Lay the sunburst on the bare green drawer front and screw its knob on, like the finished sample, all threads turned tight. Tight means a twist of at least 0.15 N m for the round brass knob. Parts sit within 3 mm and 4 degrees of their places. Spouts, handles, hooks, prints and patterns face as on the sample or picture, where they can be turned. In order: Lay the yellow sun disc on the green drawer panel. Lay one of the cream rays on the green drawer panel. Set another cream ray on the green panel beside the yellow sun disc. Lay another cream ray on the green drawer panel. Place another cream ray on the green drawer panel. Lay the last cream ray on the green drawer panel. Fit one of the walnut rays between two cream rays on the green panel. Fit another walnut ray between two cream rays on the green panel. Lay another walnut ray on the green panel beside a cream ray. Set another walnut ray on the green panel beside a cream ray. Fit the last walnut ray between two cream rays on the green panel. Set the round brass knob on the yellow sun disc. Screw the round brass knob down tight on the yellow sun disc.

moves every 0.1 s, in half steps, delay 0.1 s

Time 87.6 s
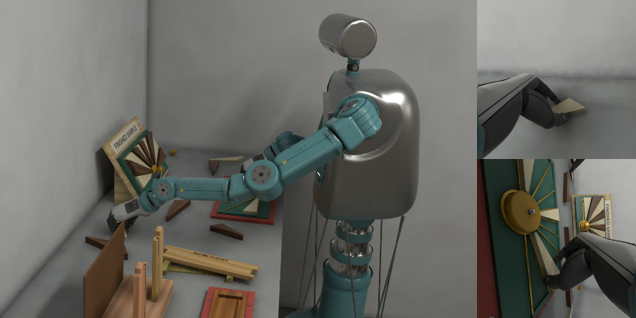C519 R523681709480584551408501462019t515521625i515565625m506545563e598655750 L426686609475585546588500548012t515472625i515433625m507456574e529630583

R499502498497498499500t501509498i501492498 Lt500496499i500504499m500500499
Rt500503500i500497500 Lt500492498i501508498m500500497
Rt500499500i500501500
Rt500499500i500501500 Lt501495499i501504499m500500497
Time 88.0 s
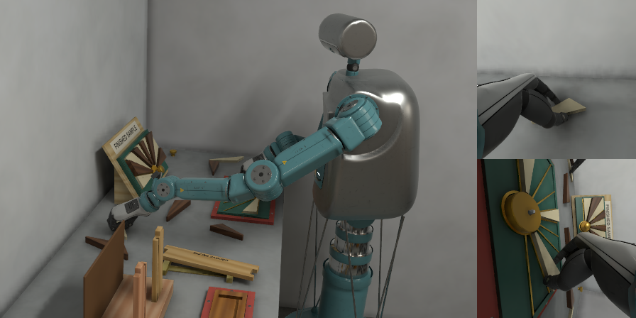C519 R523682709479584550408501461020t514520625i515566626m506545563e598655750 L426686609475585546588500548011t515471624i515434625m507456572e529630583

Rt500498500i500502500 Lt501497499i501503499m500500497
Ri500502500 Lm500500497
Rt501495500i500507500m500500502 Lm500500497
Ri500509500m500499506
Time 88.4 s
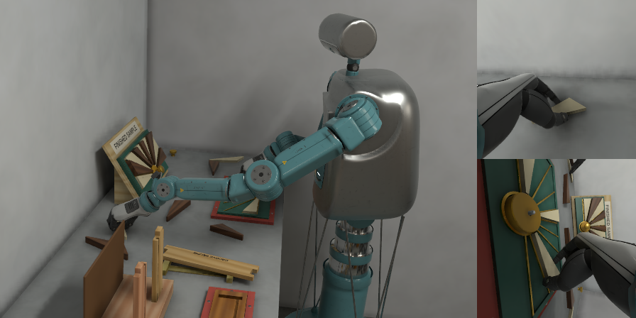C519 R523682708479584550408501461024t515518625i515569626m506545563e598655750 L426686609475585546588500548011t515471624i516434625m507456568e529630583

Rt500498500i500508500
Rt500501500m500500506
Rm500500506
Rm500500505
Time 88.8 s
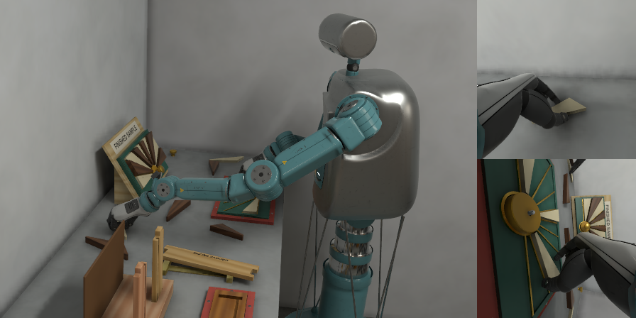C519 R523682708479584550408501461029t515516625i515577626m506544571e598655750 L426686609475585546588500548011t515471624i516434625m507456567e529630583

L502496499
L503482501500498500500
R500496500m500500501 L507464503500496500500
R501484502 L523446512500492500500
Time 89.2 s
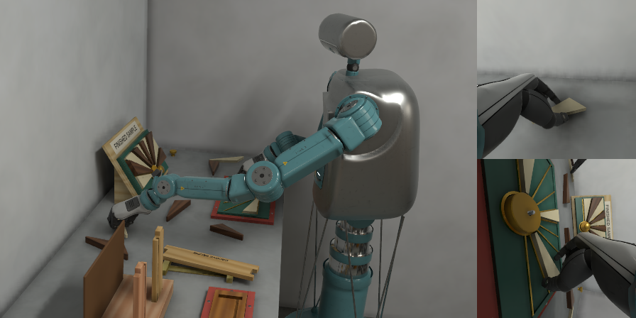C519 R523681709480584550408501461029t515516625i515577626m506544574e598655750 L426682610474585546587500549011t515471624i516434625m507456567e530631580

R498470501500502500500 L546440521500486500500
R488460503498510501500 L570456535501480502500t500495499e541536468
R474456507497518499500 L588476545503474501500t500494498i500505499m500500499e546544484
R461466512495526499500 L597492552502470499500t500493498i500506499m500500498e546548503
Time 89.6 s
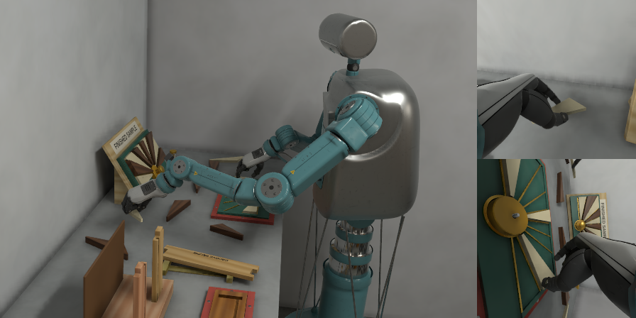C519 R520674709483585550405500467029t515516625i515577626m506544574e593656747 L440672617467584542579500561011t515471624i516434625m507456567e539638574

R454480514495530499500 L599498552500468500500t501492498i501507498m500500497e542546519
R468490510496520498500 L599502552501468502500i501509498
L599502552503470501500t501491498i501510498m500499498
L600502554502470499500
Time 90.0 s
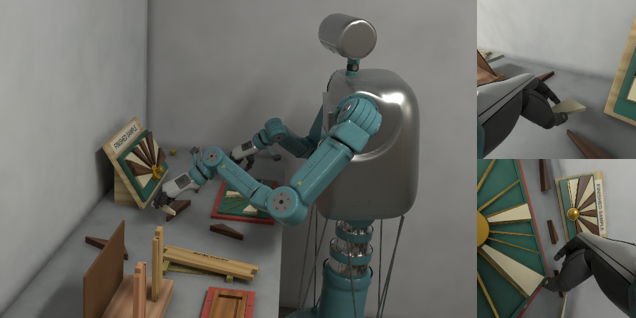C519 R514671711491587549402501481029t515516625i515577626m506544574e587657741 L460672627457584535563500578010t515470624i515434625m507456564e548648579

L599502555500468500500m500499499e533532555
L599502555500468500500e532528560
L594502551500472500500e530524561
L559502532499482498500
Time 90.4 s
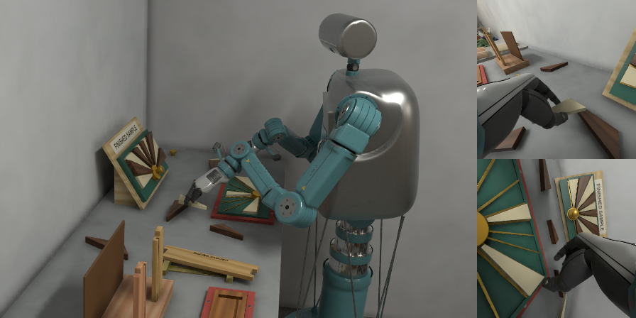C519 R514671711491587549402501481029t515516625i515577626m506544574e587657741 L481671637450583525544500590011t515470624i515434625m507455563e555654591

L520502514
L502502503t500493498i501508498
Lt500496499i501504499
Lt500497499i501503499m500501501
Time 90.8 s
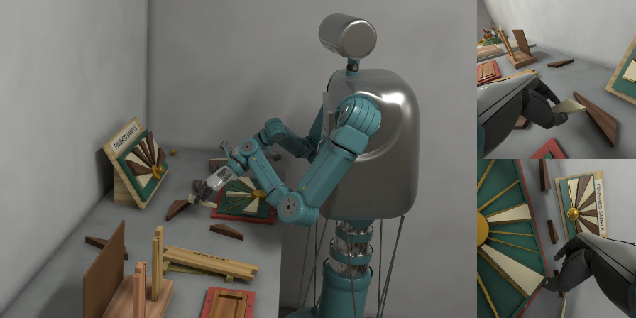C519 R514671711491587549402501481029t515516625i515577626m506544574e587657741 L483672639450583523541500591011t515471624i515434625m507455563e556655593

Lm500501502
Lm500501503 B500499496
B499497484
B498493467
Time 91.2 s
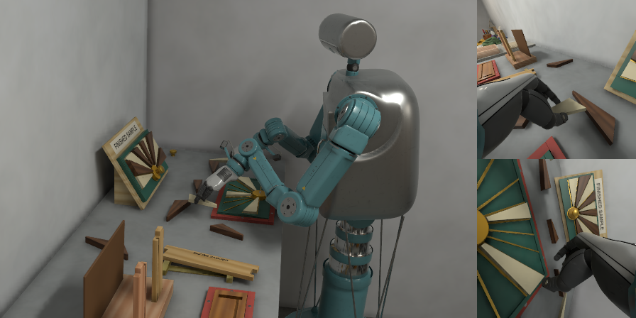C519 R515671713492587549401501483029t515516625i515577626m506544574e589657742 L483672642450584524543500590011t515471624i515433625m507456566e555655595

B498490452
B497488441
B496487436
B496487437
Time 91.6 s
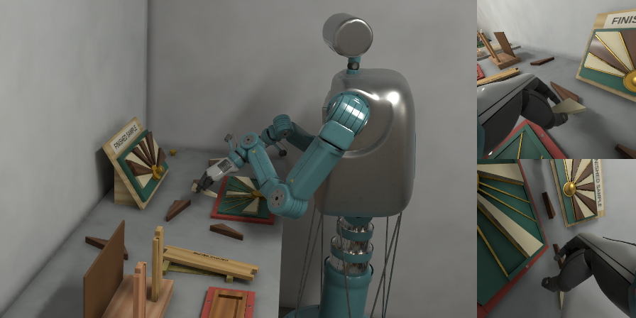C519 R529671735501587550400501500029t515516625i515577626m506544574e606657750 L485672669455584532558500582011t515471624i515433625m507456566e547655611

B497488442
B498490452
B499493467
B499497484
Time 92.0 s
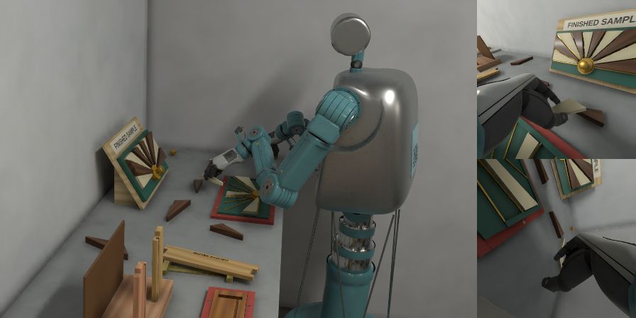C519 R544671751508587549401501515029t515516625i515577626m506544574e622657755 L491672693460584538569500572011t515471624i515433625m507456566e543655626

hold
hold
hold
hold
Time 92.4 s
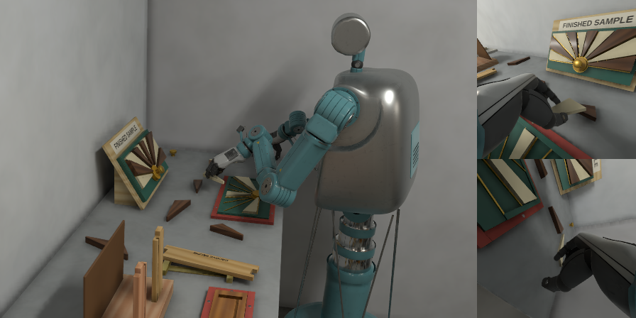C519 R544671751508587549401501515029t515516625i515577626m506544574e623657755 L491672694461584538570500572011t515471624i515433625m507456566e543655626

R482500513498514501500
R463498527494528501500
R455498534492536502500
R455498534492536502500
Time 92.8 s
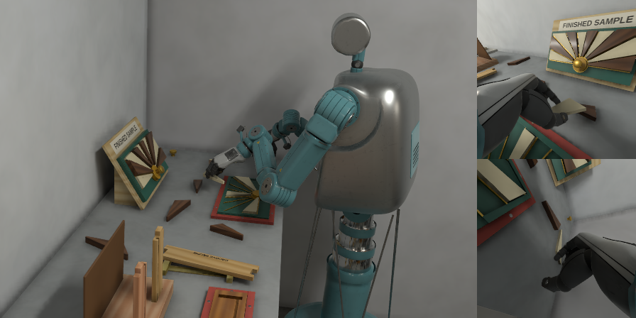C519 R538671756516588544405501532029t515516625i515577626m506544574e615657752 L491672694461584538570500572011t515471624i515433625m507456566e543655626

R457498533495534503500
R457500533495534503500 L503500501
R456500536496536505500 L518500503500496500500
R456498536494536506500 L536500506500490500500
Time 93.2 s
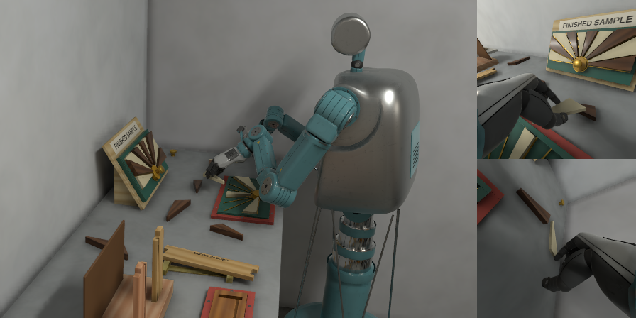C519 R529671763524591535417501556029t515516625i515577626m506544574e603655748 L492672694460583538569500573011t515471624i515433625m507456566e544655627

R458498535494534506500 L559502509500484500500
R458500535496534505500 L574504511501478502500
R458500535497534507500 L573516512501478502500e565516538
R457498533497534507500 L561528512500484500500m500500501e567514530
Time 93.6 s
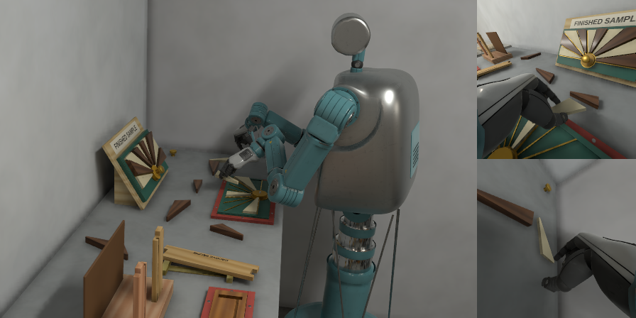C519 R520671770529593524434501576029t515516625i515577626m506544574e591650745 L506673696454583533558500581011t515471624i515433625m507456566e554658634

R457500533497534507500 L539532507500490500500e538508512
R458502535497536507500 L517530501e506502499
R458508535497534507500e450454509 L504520500e495500496
R460512531498532508500e454450516
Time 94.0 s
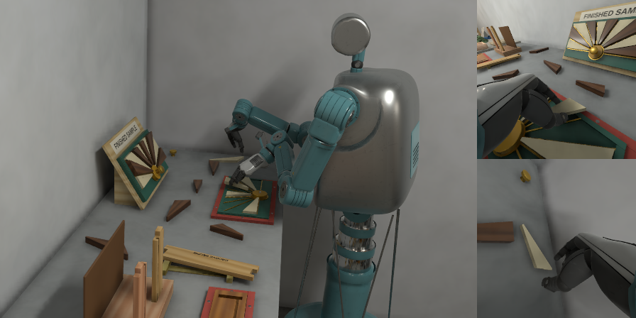C519 R511672777530594514456501590029t515516625i515577626m506544574e579641745 L511679697453583530554500584011t515471624i515433625m507456567e559659635

R469524526500526507500e464458515
R478532518499520505500e476470510
R489524509499510503500e487484506
hold
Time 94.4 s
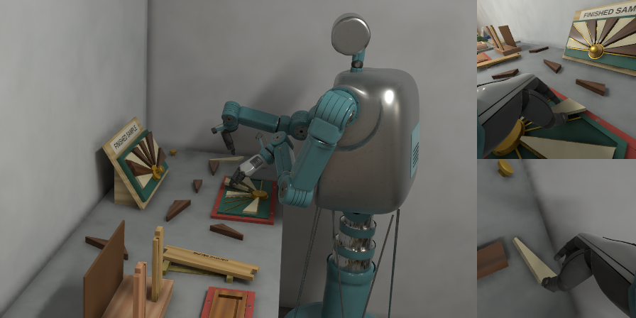C519 R506677781528596509471500596029t515516625i515577626m506544574e573634747 L511679697453583530554500584011t515471624i515433625m507456567e558659635

R500500500
hold
R501504502 L500502500500498500500
R500520500 L501506502499496498500
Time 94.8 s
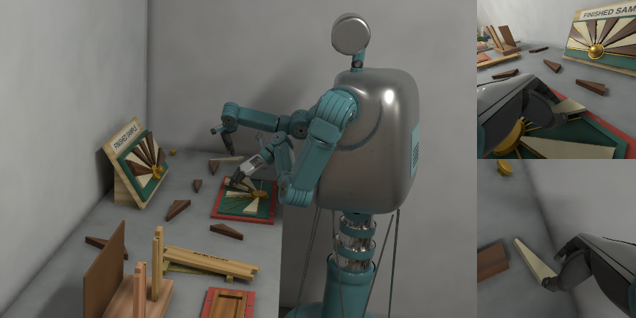C519 R506677781528596509470500596029t515516625i515577626m506544574e573634747 L511679697453583530554500584011t515471624i515433625m507456567e559659635

R497536499500502500500 L502512503498496497500
R497538499e497496502 L501512502
R498528501t500503500i500496500e500498507 L502510499
R501518502t500505500i500494500e501500506 L508506493
